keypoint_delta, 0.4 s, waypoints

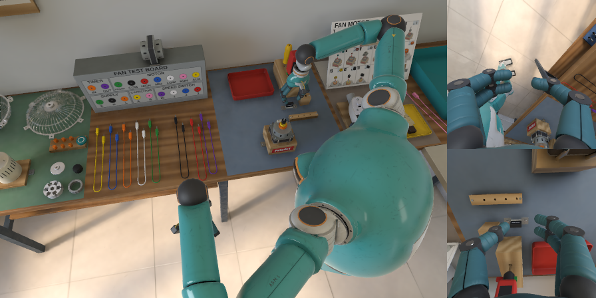R 288 959 841, -1 100 -1, -98 -1 -18, 41, tips 0 -29 145, 12 29 147, -12 29 147. L -74 864 264, 1 100 0, -63 1 78, 28, tips 0 23 129, 12 -22 130, -12 -22 130. Base. Camera 1068, -1 85 52, 100 1 0

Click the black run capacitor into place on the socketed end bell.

R509530534494501511511501487t500501500i500498500m500499500 L500500500497501504503501497t500500500i500500500m500500501 B500500500
